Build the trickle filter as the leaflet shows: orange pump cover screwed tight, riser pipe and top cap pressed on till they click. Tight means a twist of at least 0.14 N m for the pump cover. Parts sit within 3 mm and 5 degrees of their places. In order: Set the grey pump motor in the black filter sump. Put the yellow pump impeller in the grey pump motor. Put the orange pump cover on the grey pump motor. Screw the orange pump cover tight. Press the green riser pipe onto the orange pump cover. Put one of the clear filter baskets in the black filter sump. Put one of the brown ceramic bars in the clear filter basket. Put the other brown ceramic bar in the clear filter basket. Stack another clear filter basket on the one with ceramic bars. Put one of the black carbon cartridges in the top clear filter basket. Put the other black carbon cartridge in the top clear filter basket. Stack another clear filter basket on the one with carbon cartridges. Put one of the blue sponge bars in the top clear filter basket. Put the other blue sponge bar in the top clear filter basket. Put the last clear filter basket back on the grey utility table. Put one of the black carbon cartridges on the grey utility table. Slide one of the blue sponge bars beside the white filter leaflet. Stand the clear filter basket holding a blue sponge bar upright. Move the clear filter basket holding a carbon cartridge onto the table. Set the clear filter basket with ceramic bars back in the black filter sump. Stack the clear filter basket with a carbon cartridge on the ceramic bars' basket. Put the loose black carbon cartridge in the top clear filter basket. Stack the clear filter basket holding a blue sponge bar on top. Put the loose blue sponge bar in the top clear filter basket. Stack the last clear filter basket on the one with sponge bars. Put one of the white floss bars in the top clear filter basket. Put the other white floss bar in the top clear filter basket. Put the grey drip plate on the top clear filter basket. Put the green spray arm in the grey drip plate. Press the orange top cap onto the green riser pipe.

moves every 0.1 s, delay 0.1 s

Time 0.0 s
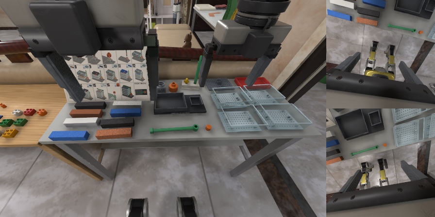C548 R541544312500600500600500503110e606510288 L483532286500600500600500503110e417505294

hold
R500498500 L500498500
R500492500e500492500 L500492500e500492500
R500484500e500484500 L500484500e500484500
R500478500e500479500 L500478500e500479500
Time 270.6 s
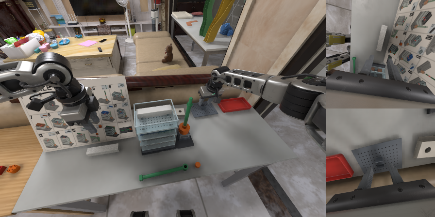C548 R562624374496598517402500480044e586546300 L441591309500600500482500598039e382535267

L487553496
L489550496e499512494
L491545497e500509497
L495533498
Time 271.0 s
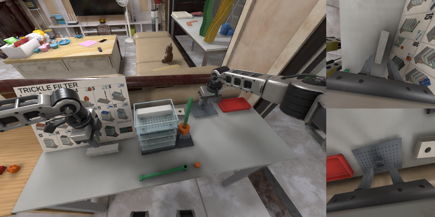C548 R562624374497598517402500480044e586546300 L435614307500600500482500598039e381541263

L498520499
L500509500
L500503500
hold
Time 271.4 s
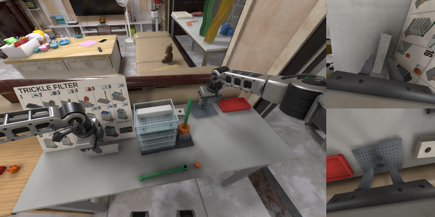C548 R562624374497598517402500480044e586546300 L434624307500600500482500598039e382544263

hold
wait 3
L501503501
L503508501500501500500
L503514501
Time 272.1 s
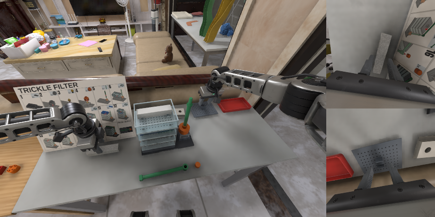C548 R562624374497598517402500480044e586546300 L434625307500600500482500598039e382545263

L501516501
L500513500
L500509500
hold
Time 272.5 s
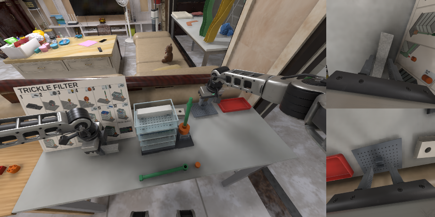C548 R562624374497598517402500480044e586546300 L435631307500600500482500598039e384547264

hold
L500500500500500500461
hold
hold
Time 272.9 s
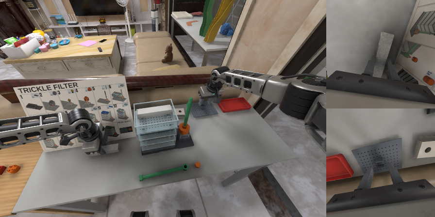C548 R562624374497598517402500480044e586546300 L435631307500600500482500598028e384548265

hold
L500499500
L500495500
L500489500
L500481500
L500476500
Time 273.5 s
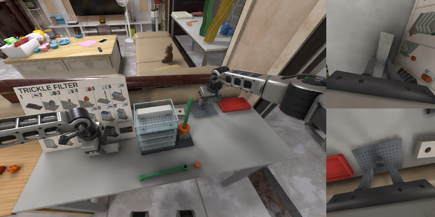C548 R562624374497598517402500480044e586546300 L435629307500600500482500598028e384547264

L500479500
L500486500
L500493500
hold
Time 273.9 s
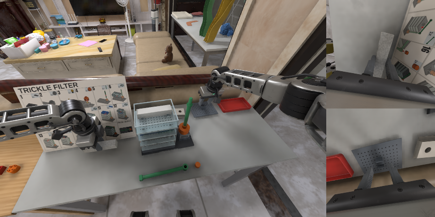C548 R562624374496598517402500480044e586546300 L435621307500600500482500598028e382544263

hold
hold
L502495500
L504488501
L508476502
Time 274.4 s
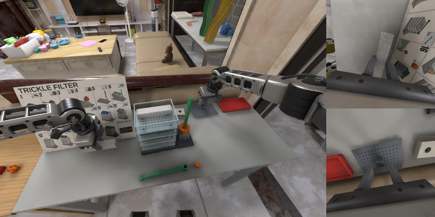C548 R562624374497598517402500480044e586546300 L435619307500600500482500598028e382543263

L512467501
L515458502
L516454502500499500500
L517452502e505484513
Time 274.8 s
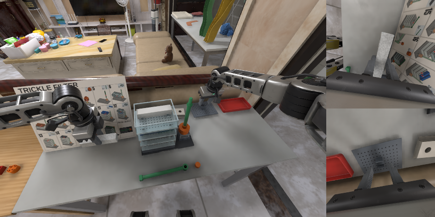C548 R562624374497598517402500480044e586546300 L440606308500600500482500598028e382540265

L518452502e506482515
L517452502
L518453502
L524456503
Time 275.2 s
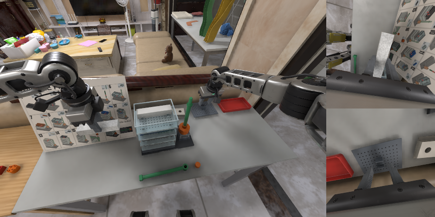C548 R562624374497598517402500480044e586546300 L447585309500600501482499598028e385533271

L532462504
L540475506
L547487506
L550495506
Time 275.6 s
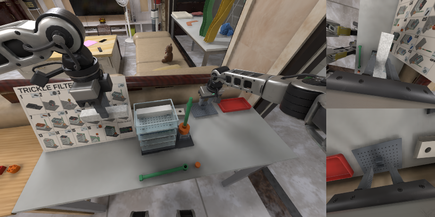C548 R562623374497598517402500480044e586546300 L458569310500600500482500598028e395527283

L551499506500499500500
L550501507
L548501506e541494520
L540505505
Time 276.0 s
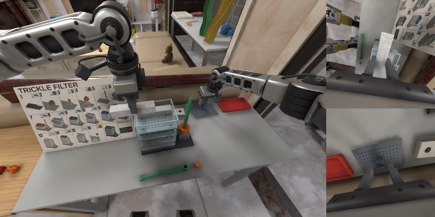C548 R562623374497598517402500480044e586546300 L479567313499600500481500598028e414526296

L530509504
L516513502
L506513501
L501508500
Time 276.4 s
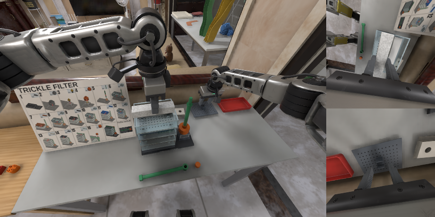C548 R562623374496598517402500480044e586546300 L495571315499600500481500598028e425525301

hold
hold
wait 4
L501505501
L502510502
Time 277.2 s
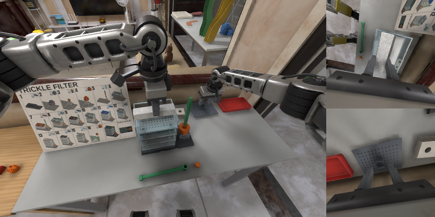C548 R562623374497598517402500480044e586546300 L496573315500600500481500598028e425526301

L502516502
R500501500 L501520501
R500505499 L500520500
R500509499 L500517500
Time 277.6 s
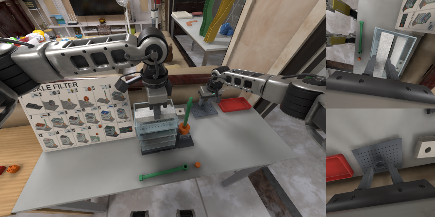C548 R562623374496598517402500480044e586546300 L496578315500600500481500598028e426530301

R501515500 L500513500
R501519500 L500510500
R500516499 L500508500
R500509500 L500506500
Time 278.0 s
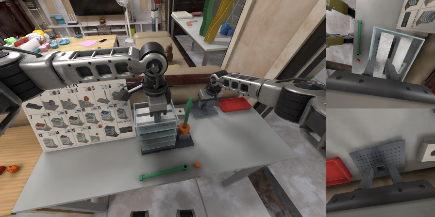C548 R562629373496598517402500480044e584549300 L496585315500600500481500598028e426533301

R499504500 L500503500
hold
hold
R501500501500500500460
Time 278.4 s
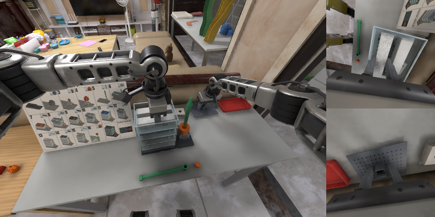C548 R562632373496598517402500480044e582550300 L496587315500600500481500598028e426533301

R501500501500500500460
R500500500500500500460
hold
hold
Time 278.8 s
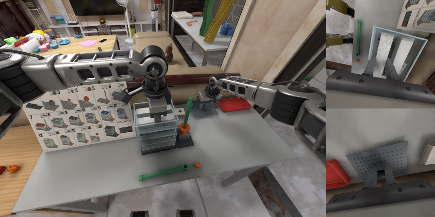C548 R562632373496598517402500480022e582550300 L496587315500600500481500598028e426533301

R500496500
R500491500
R500482500
R500476500
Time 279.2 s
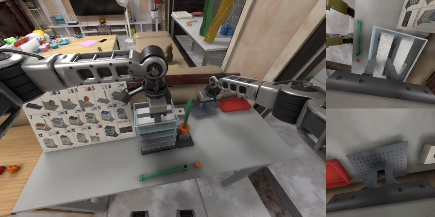C548 R562630373497598517402500480022e584549300 L496587315500600500481500598028e426533301

R500472500
R499473500
R500479500
R500487500
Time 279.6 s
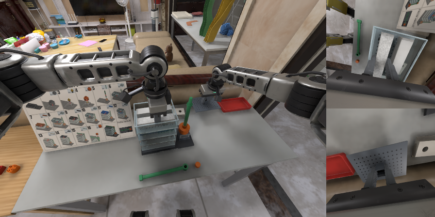C548 R562619373497598518402500480022e588543299 L496587315500600500481500598028e426533301

R500494500
hold
hold
hold
hold
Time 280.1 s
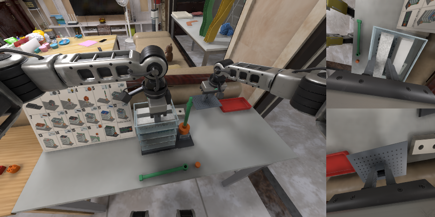C548 R562616373496598517402500480022e589542299 L496587315500600500481500598028e426533301

R499499500 L500500500500500500514
R497495500
R494487501 L500499500500500500492
R489474501 L500494500
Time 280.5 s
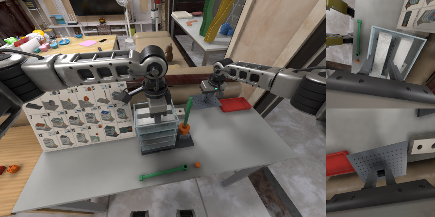C548 R561615373496598517402500480022e589541299 L496587315500600500481500598042e426533301

R483463501 L500487500
R479455501 L500477500
R477452501 L500471499
R477451501 L497475495
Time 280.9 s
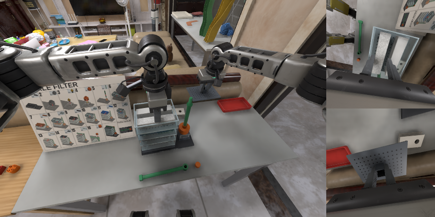C548 R553598374496598518402500480022e589534300 L496579316500600500481500598034e426531301

R477451501 L494484489500500500492
R474452498 L489492478
R470456494e486474504 L483498468
R464464487e487478503 L479500460500499500500
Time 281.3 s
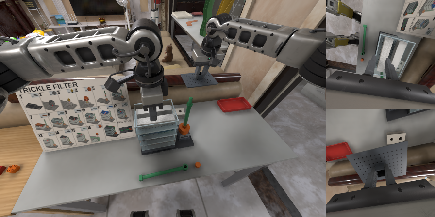C548 R544579374496598517402500480022e584525303 L494573310500600500481500598026e423527300

R460473479 L477502456
R458485473 L477509456
R457493469 L479517458
R456498467 L482529465499499500500
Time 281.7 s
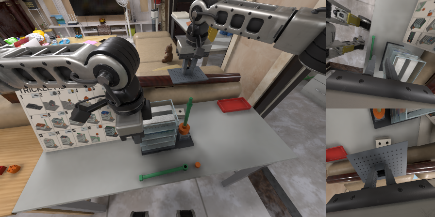C548 R525567364497598518402500480022e579518304 L483576290500600501480499598026e412528296

R456500467 L486539473
R457501467 L490545481
R457500466499500500500 L493547486
R458500465 L495545489500499500500
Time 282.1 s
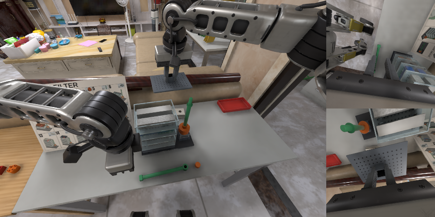C548 R506567349497598518402500480022e573516305 L478593279500600500479500598026e407538292

R462500463 L495539491
R475500458 L496528494
R490501454 L498517496
R501507459 L500507498
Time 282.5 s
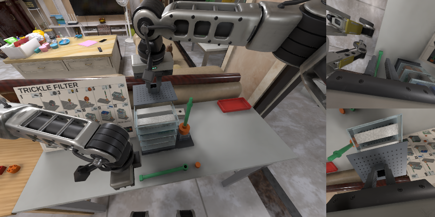C548 R493567332497598517402500480022e565514306 L476608276500600500478500598026e405548288

R505513469 L500502499
R504516483 L500500500
R502515494
R501509500500501500500
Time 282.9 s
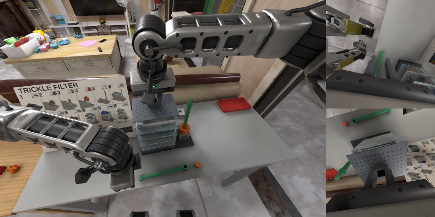C548 R494573320497598517402500480022e568515306 L476609276500600500478500598026e405549287

hold
R500500500
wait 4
R500503500
R500506501
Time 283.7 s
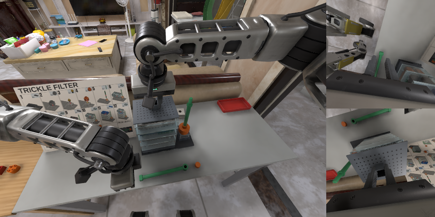C548 R494574321497598517402500481022e568517306 L476609276500600500478500598026e405549287

R500508501
R501508500
R501508500
R500506500
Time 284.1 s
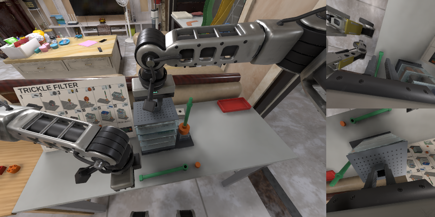C548 R494577321497598517402500481022e568518306 L476609276500600500478500598026e405549287

hold
hold
R500502500500500500514
hold
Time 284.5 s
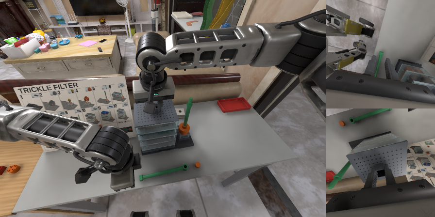C548 R494579321496598517402500481022e568519306 L476609276500600500478500598026e405549287

hold
hold
R500496500
R500489500
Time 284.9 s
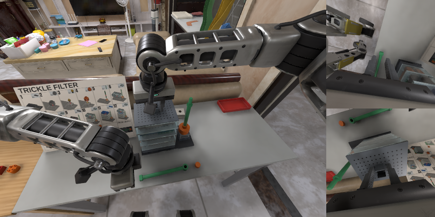C548 R494579321496598517402500481036e568519306 L476609276500600500478500598026e405549287

R500480500 L502501501
R501472500e501483497 L507502502
R508477498e508485496 L516505504
R519492495 L525508507e527506514
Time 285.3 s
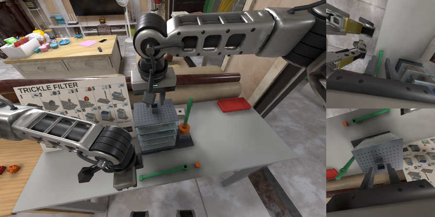C548 R495570321496598518402500481036e569515306 L478610276500600500478500598026e406549288

R533504492499500500506 L534511510
R545507490498500499500 L541514512
R552506487497500499500 L544515512
R554505486496501499500 L544514512
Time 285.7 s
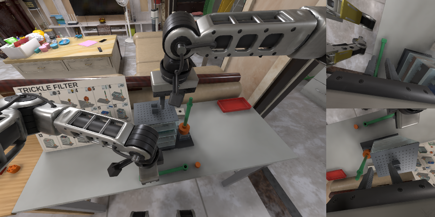C548 R510571317497599516402500481042e581514302 L493615281500600500478500598026e420554294

R554505486496501499500 L538515511
R554505486496500499500 L530517509
R553508486496500499500 L519517505
R552513487497501499500e543508461 L509514502
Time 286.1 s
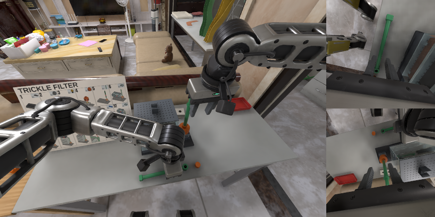C548 R531573312498599511402500482042e603518291 L507621285500600500478500598026e436558297

R548522488497501499500 L502509501
R542532489496500499500 L500504500
R535541491496500499500
R527547493497501499500
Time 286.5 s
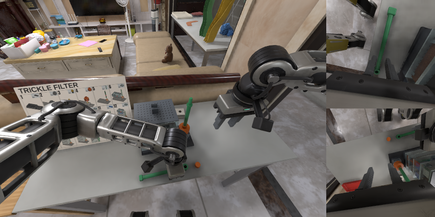C548 R554584306499600506402500482042e619523275 L510626285500600500478500598026e439561296

R522548494497501499500
R519546495497501499500
R515537496
R510524497499500500500
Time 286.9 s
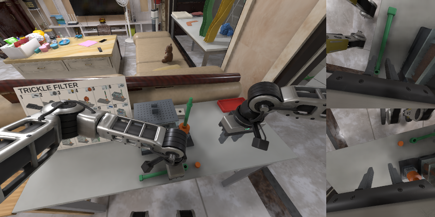C548 R563605304500600501401500484042e623531268 L510626285500600500478500598026e439561296

R506513499
R502505500
hold
hold
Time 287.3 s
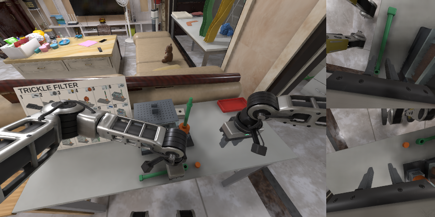C548 R565610303500600500401500483042e624533267 L510626285500600500478500598026e439561296

hold
L500505501
L500511501
L500517500
L500519499
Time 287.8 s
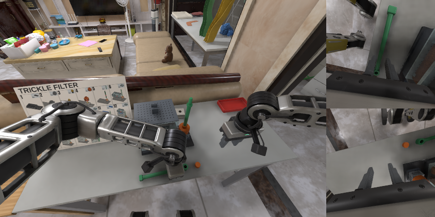C548 R565609303500600500401500483042e624533267 L510628286500600500478500598026e439561295

L500516500
L500510500
L500505500
hold
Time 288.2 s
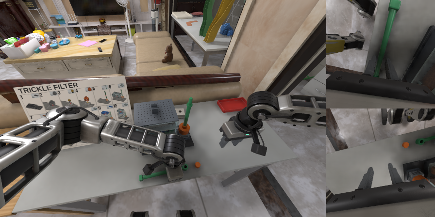C548 R565609303500600500401500483042e624533267 L509635286500600500478500598026e439564294

L500500500
L500500500500500500474
hold
hold
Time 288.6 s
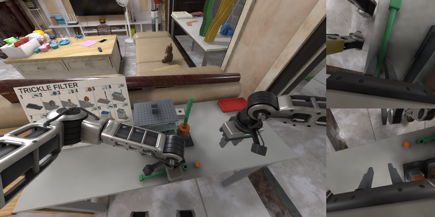C548 R565609303500600500401500483042e624533267 L509635286500600500478500598013e439565294

hold
L500499500
L500496500
L500491500
L500483500
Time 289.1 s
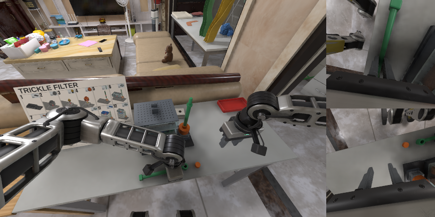C548 R565609303500600500401500483042e624533267 L510634286500600500478500598013e439564294

L500475500
L500472500
L499473500
L500480500
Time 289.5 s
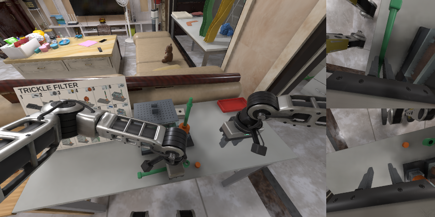C548 R565609303500600500401500483042e624533267 L510623285500600500478500598013e439560296

L500488500
L500494500
L500498500
hold
